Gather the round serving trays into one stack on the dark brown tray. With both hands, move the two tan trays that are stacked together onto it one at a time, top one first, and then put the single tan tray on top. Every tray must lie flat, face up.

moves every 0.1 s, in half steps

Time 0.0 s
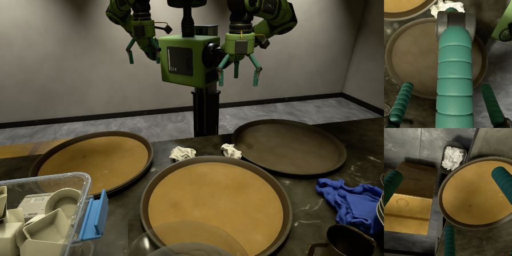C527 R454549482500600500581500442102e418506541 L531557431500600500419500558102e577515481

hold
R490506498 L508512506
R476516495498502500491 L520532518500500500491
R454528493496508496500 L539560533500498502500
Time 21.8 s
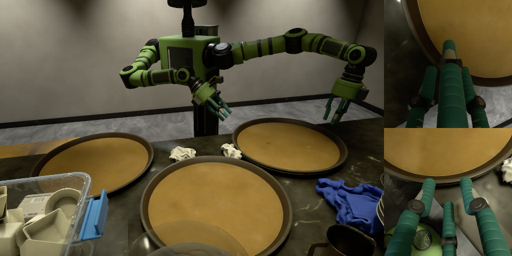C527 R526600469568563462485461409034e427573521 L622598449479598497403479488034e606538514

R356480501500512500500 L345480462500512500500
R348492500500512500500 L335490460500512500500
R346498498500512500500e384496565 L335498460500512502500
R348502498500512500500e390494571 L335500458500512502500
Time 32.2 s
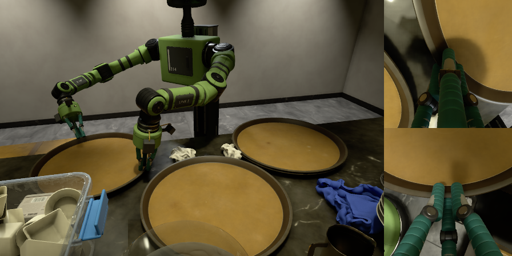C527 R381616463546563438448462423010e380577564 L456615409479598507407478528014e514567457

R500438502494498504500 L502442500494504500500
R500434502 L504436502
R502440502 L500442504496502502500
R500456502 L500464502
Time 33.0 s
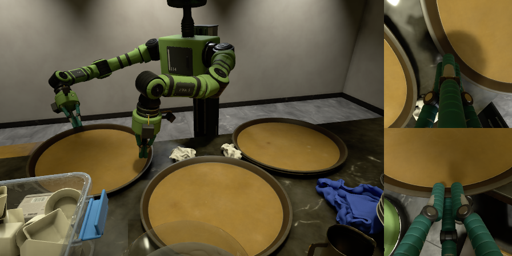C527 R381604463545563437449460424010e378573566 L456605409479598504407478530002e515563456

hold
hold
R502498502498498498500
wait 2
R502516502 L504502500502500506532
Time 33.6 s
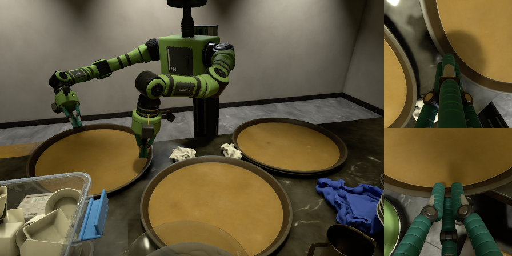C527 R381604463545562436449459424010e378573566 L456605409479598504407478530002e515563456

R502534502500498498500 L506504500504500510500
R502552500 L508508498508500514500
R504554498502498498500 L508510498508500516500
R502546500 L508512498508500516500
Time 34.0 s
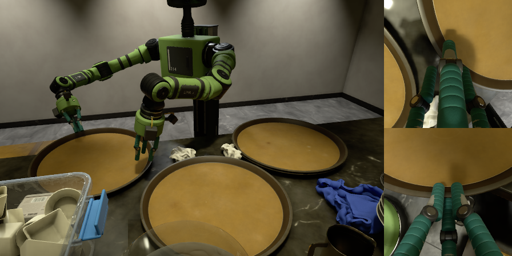C527 R381611463546562437449460424010e379576565 L457606409473596507409472529034e518565456

R502536500 L510510498508500516500
R502522500 L508506498506500512500
R502514500 L506504500504500510500
hold
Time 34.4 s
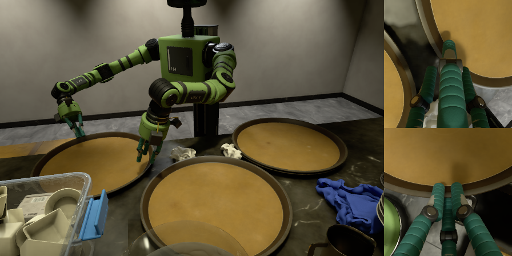C527 R381616463547562437449462423010e380578564 L458607408466593511411464528034e521567456

R500502500
R502502500500500502500
L500500500
hold
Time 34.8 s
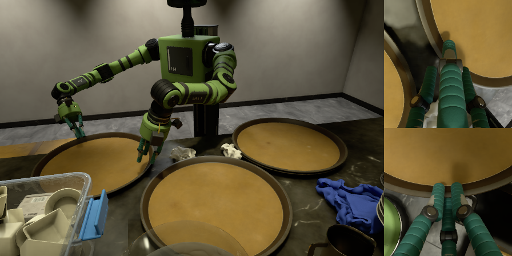C527 R381616463547563438448462423010e380578564 L458607408464593511412463528034e522568456

R500500500
R500500500498500502500
hold
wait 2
L502520502502500500493
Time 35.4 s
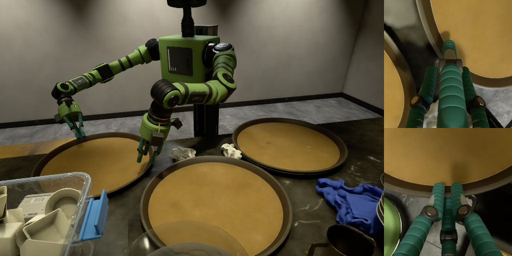C527 R381616463547563437448462423010e380578564 L458607408464593511412463528034e522568456

L504540504
L502550506
L498542504500500500500
L494530504
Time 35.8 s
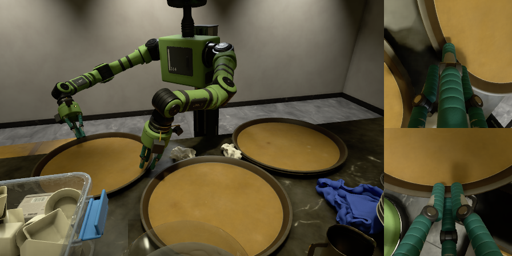C527 R381616463546563437448462423010e380578564 L458614409464593511412463528027e522571456

L494520502
L496514502
hold
hold
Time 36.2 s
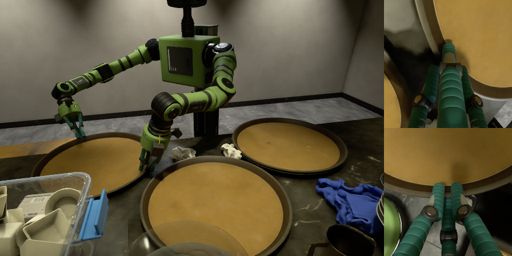C527 R381616463546563437448462423010e380578564 L458616409464593511412463528027e522572457

hold
L500500500500500500473
hold
hold
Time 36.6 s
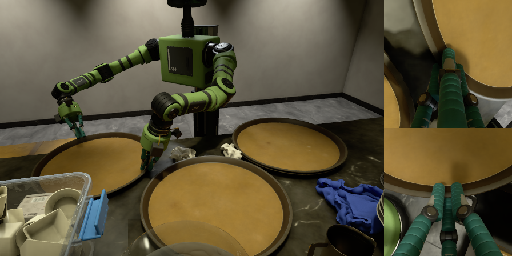C527 R381616463546563437448462424010e380578564 L457616409464593511412462528014e522572457

hold
R500498500
R500488500498496502500 L500490498
R500476500498496504500 L500478500496502500500
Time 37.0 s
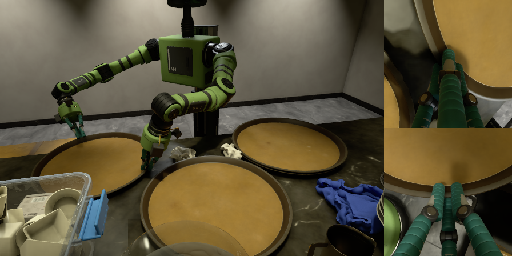C527 R381616463546563437448462423010e380578564 L457616409464593512411462527013e521572457

R500456500496494504500 L500458500
R502440502 L502442502494502502500
R502436504496496502500 L502438502
R502442504496496502500 L502442500
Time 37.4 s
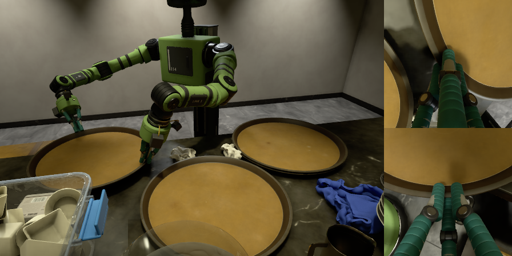C527 R381608463546563437449460424010e379575565 L457608409463592510412462527013e523570456

R502460502 L500460500
hold
hold
hold
hold
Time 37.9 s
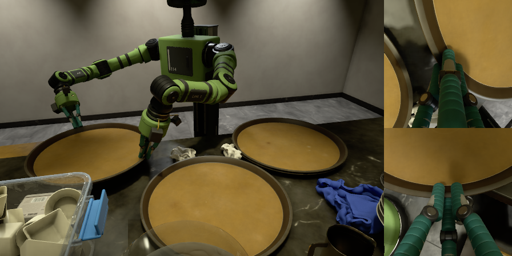C527 R381605463546563437449460424010e378573565 L457604409463592510412462528013e522568456

hold
L502496502496504500500
hold
L502496504
hold
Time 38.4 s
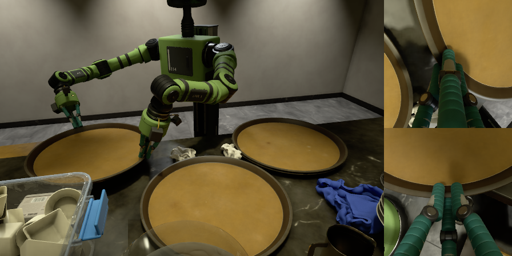C527 R381605463546563437450460423010e378573565 L457604409463592509412462528012e523568456

L500498502498504498500
L500498502
hold
hold
R502496502
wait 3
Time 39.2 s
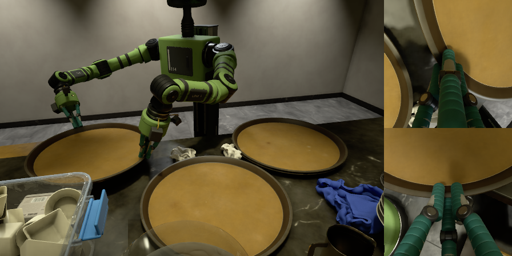C527 R381605463546563437450460423010e378573565 L457604409463592510412462528012e523568456

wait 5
R512480502 L514480504
R526464503498496500500 L530464509
R556458503498492500500 L564458515498500500500
R584466506498490502500 L595468524498498500500
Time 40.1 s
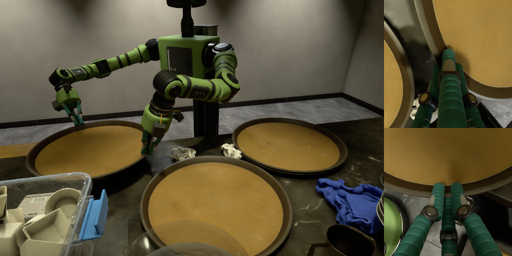C527 R384601463546563437450460423010e377572566 L461600410463593509412462528012e527568455

R608476509498488500500 L623482531500496500500e632520507
R620486509498488500500 L637492533500496500500
R624492507500486500500 L643496535500494498500
R626496507500486500500 L643498535500494498500
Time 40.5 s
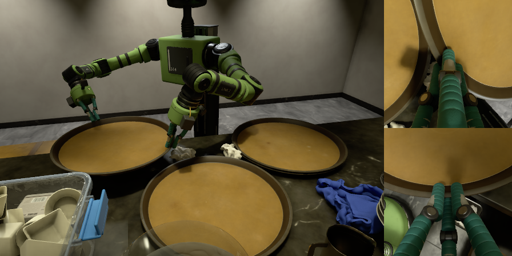C527 R402599464549563440454460421010e377572568 L481599415462592507411461523012e548571457

R628494507500486500500 L645498537500494498500
R628494507500486500500 L645498535500494498500
R630494507498486500500 L645496537500494498500
R628496507498486500500e513498468 L645496535500494498500
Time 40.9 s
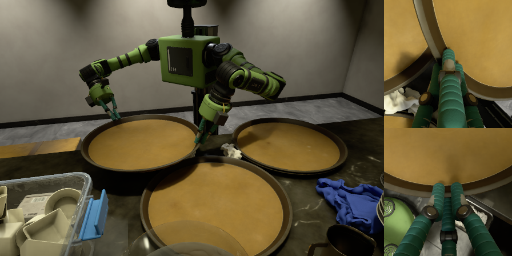C527 R422598465552564443459461418010e378572565 L504599420461592506410461518012e571569465

R630496507498486498500e515498464 L645496537500494496500
R630496507500486498500 L643496537500494496500
R630496507500486500500 L645496537500494496500
R630496507500486500500 L643496537498494496500
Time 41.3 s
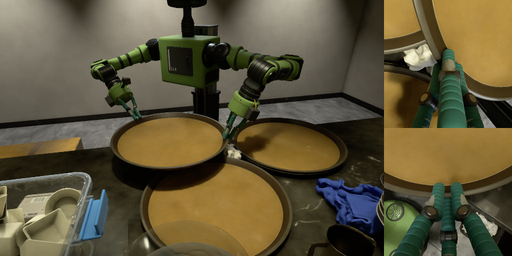C527 R443598465555564447463461415010e381572558 L527599426461592505409461512012e590554479

R630494507498486500500 L643496537498494498500e554374595
R630496507498486500500 L643494537498494498500
R632496507498486498500 L645496535498494498500
R634496505498484498500 L647496535500494496500
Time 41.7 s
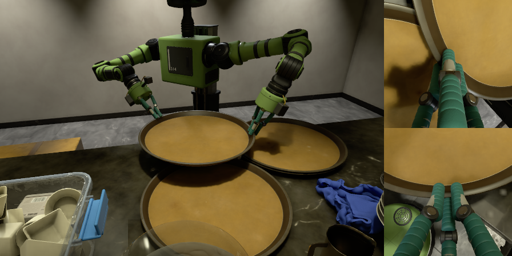C527 R461598466558564450467461414010e387572549 L547598431461592503408461508012e598536494

R634496505498484498500 L647498537500494496500
R632496505498484500500 L645498537500494496500
R632496505498484500500 L643498537498494496500
R632496505498484500500 L643498537498494498500
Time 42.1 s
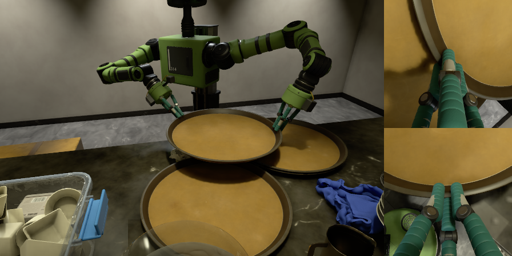C527 R485598467562564454474462411010e397572538 L573598437461592501408461502012e601530504

R634496505498486498500 L645498537498494498500
R636498505500488498500 L645498537500494498500
R636498505500488498500 L645498537500494496500
R634498505500488500500 L643500537498492496500
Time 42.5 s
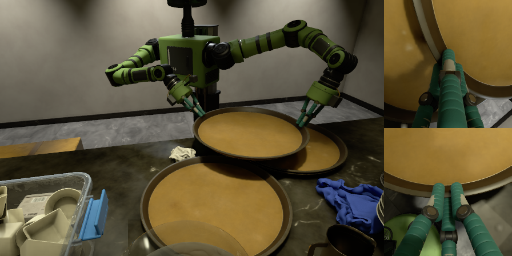C527 R506598467564564458479463410010e411572527 L596598442461592500408461496012e603531509

R634496505498486500500 L643500537498492496500
R634498505498486500500 L641502537498492496500
R628514505498488498500 L635516535498494496500
R614532505498488498500 L619534531498494496500
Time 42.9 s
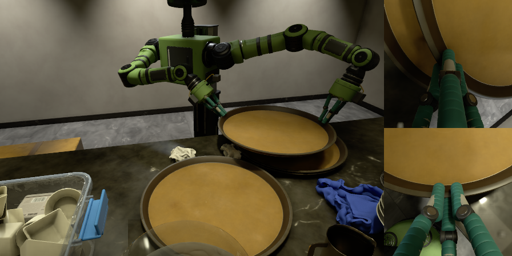C527 R528598467566565462485463409010e428571520 L619599448461592497408461491012e604536508

R582550504 L588554522
R550560503 L552564513
R522556503 L522558507
R506544502 L506544502
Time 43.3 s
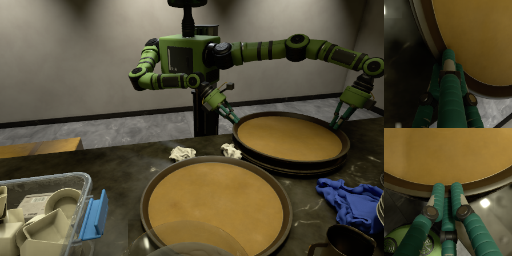C527 R539608468567565464487462408010e437576520 L630608451461592496409461488012e604544503

R500530502498498498500 L500530500
R500520502496498498500 L500520500498504496500
R500512502 L500512498
L500506500
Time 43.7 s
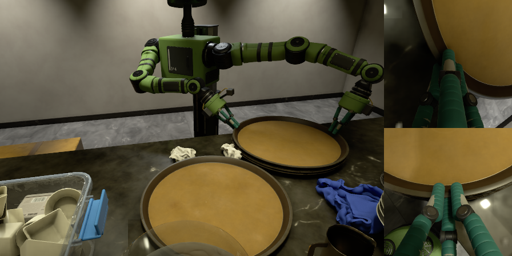C527 R539612468568564464487462408010e438578520 L630612451462592496408462488012e604546503

hold
hold
hold
R502500502498498500513 L500500502498500498510
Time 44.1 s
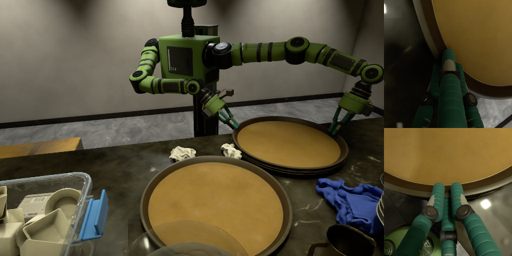C527 R539612468568564464487462408011e438579520 L630612451462592496408462488012e604546503

hold
hold
hold
R494496500500500500507 L502492498500500500507
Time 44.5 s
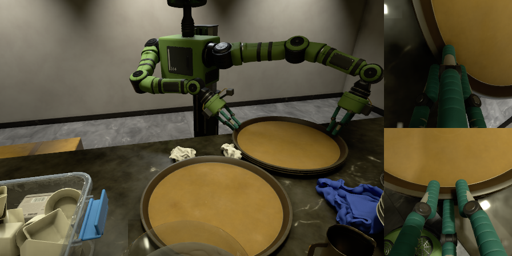C527 R539612468568563464488461409026e438579520 L630612451463593495408463488026e604545504

R488482504 L506480498
R482468508500500500504 L508464500500500500504
R478462509 L510454500
R474454503 L500444494
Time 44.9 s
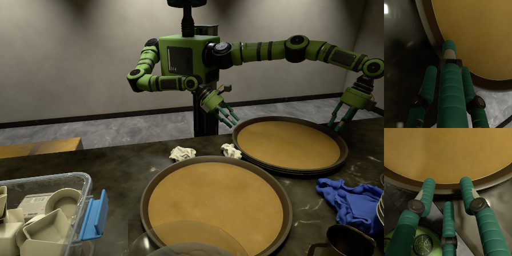C527 R536608469568563464487461409034e435577520 L631607451463593495408463488034e604544503

R468440489498504498500 L484436482500498504500
R453440467498508498500 L455438457500496508500
R429452444498514496500 L422452432498494514500
R410472426498518496500 L394472411498492516500
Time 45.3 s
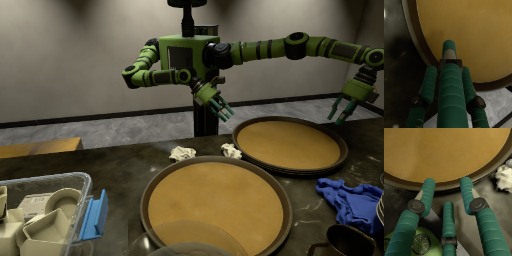C527 R530600465568562461484461409034e430573520 L626598446460592494409460487034e602541501

R396486414498520496500 L376488399498490520500
R394496409498520496500 L372496395496490520500
R394498407496522496500 L370500393495490522500
R394502409496522496500 L370500393495490522500
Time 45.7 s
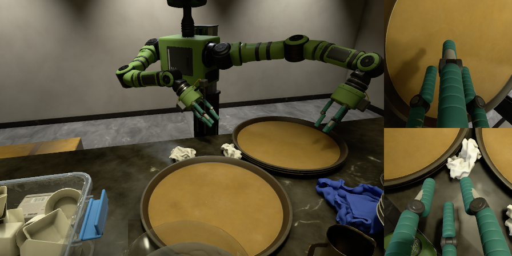C527 R512598450564560452472460413034e423572522 L604597428450586490416449483034e600543496

R394500409496522496500 L370500393495490522500
R394502407496522496500 L370500393494490520500
R396502406496522496500 L370502393494490520500
R398502406496522496500 L370502395494490520500
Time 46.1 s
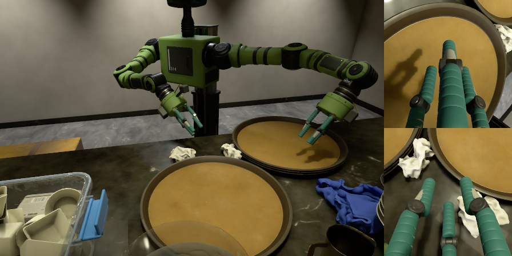C527 R495598435559557443461459418034e420572523 L583597411442580485423440480034e596549487

R400504406496522496500 L372504395494490520500
R406514410496522498500 L378514401494490520500
R416530418496520498500 L390530409494490518500
R435548436496516498500 L414548430496492514500
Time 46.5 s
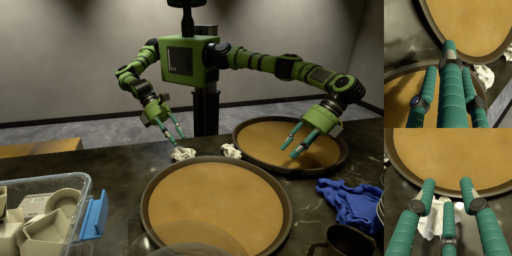C527 R480601421553555436451459423034e423572522 L564600395434573480431431478034e587557476

R459560459 L445560455
R478554479 L473554475498498504500
R492536492 L490536490
hold
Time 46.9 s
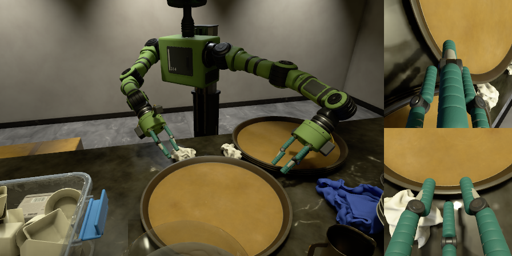C527 R476609417552554434449458425034e427576522 L559608391433571478433429478034e581562471

hold
hold
hold
hold
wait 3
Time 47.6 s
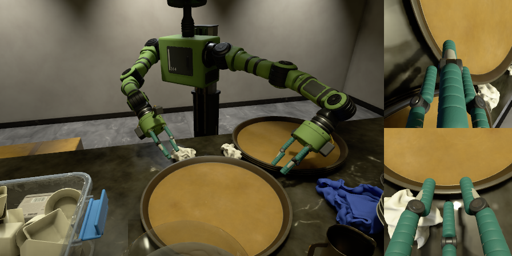C527 R476609417552554434448458425034e427576522 L559608391433571478433429478034e581562471

R504520496500502500489 L498522498500500500490
R506538492 L494542496
R510544486 L488550496
R512534482 L484540494
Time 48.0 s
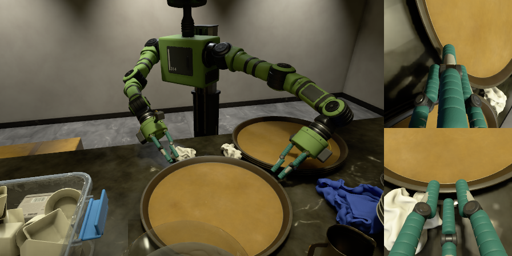C527 R477614415551554433448458426023e431577521 L558613390433571478433429478024e579564470

R512520482 L484526494
R510512488 L486516496
R508508492
L494506498
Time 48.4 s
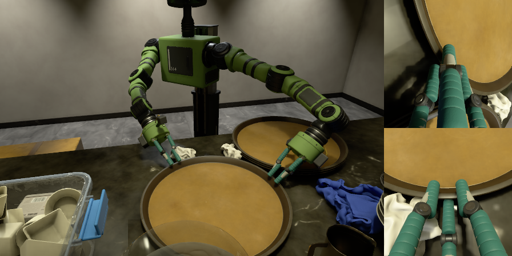C527 R479616413551554433448458426023e437577520 L556616389433571478433429478024e578566469

hold
hold
hold
R498500500500500500477 L500500500500500500476
hold
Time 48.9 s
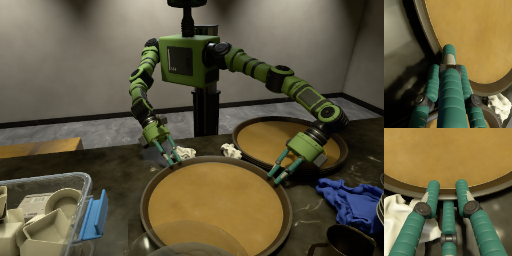C527 R479616413551554433448458426023e438576520 L556616389433571478433429478023e578566469

L500500500
hold
hold
hold
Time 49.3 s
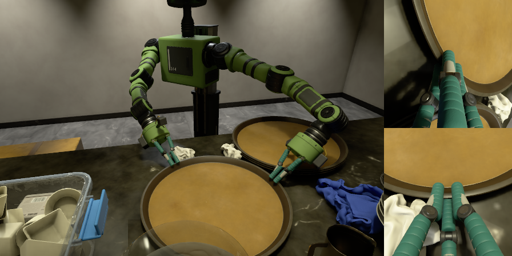C527 R479617413551555434447459426011e439576520 L556616389433571478433429478010e578566469

R502496500 L500498500
R502488500 L500490500
R502478502496500502500 L500478500498500502500
R502462502494498502500 L500460500494500502500
R500450502492498504500 L500446500
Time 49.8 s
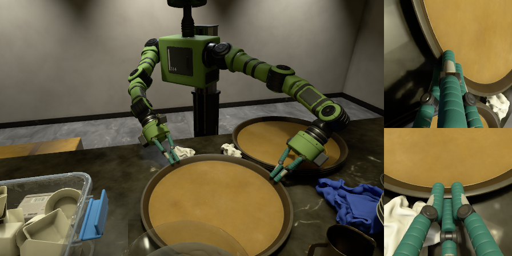C527 R479614413551555433447459426011e436576520 L556615389433571478433429478010e579565470

R500442502490498504500 L500440500492498502500
R500444504 L500442502
R500462502 L500460500
R500478502 L500476500
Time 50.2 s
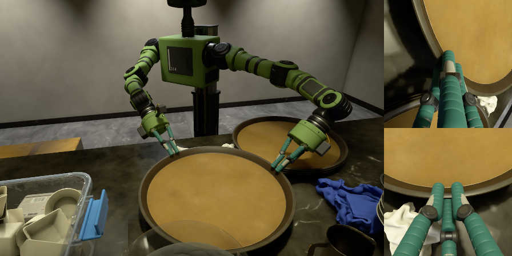C527 R479606413550553432448456427011e432573520 L556606389433570476433429480009e582561472

L500490500498500502500
hold
hold
hold
hold
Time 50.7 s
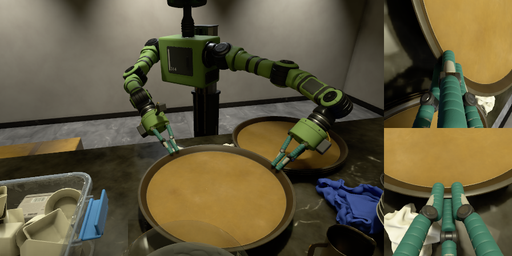C527 R479605413550553432447456427011e432573520 L556605389432570476433428480009e582561472

hold
R500496502 L498496500
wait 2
R508478510 L506476510498498502500
R516462518496496502500e470482501 L515460522
R535456537496494502500 L537454547498494502500
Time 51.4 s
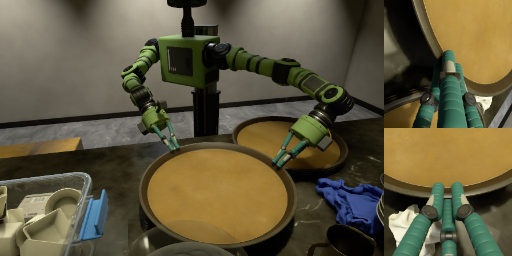C527 R480602414551553432448456427011e430572520 L557602391432569475433428480009e584560474

R553462555496490502500 L556462573498492500500
R570478572498488502500 L576476598500490500500e580410600
R578488580498486502500 L585486610500488500500e571410610
R582494584498484500500 L589492616500488500500e563434614
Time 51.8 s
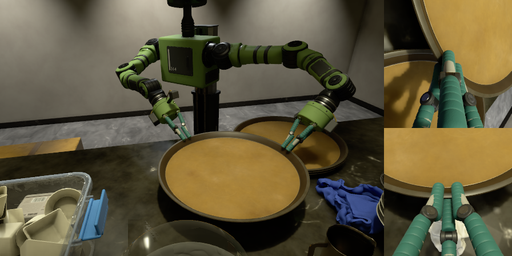C527 R490599425554553434451456424011e423570521 L568599405434570471434428476009e596547488

R584496584498484500500 L591494618502488502500e555462617
R586496584498484500500 L593496618502488502500e549486619
R586498586498482502500 L593498618502488502500e543506625
R586498586496482502500 L591498618500490502500e537526627
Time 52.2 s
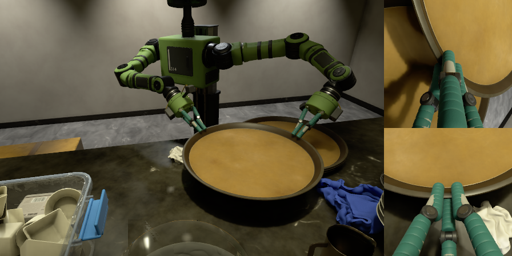C527 R502598436558553438456457422011e421571522 L581598421436570467436428472009e605542507

R586500586496482502500 L589498618500490500500e531544623
R586500584498484500500 L589498618500490500500e521542617
R586500584498484500500 L589500618502488500500e511530608
R588498584498484500500 L591500618502488502500
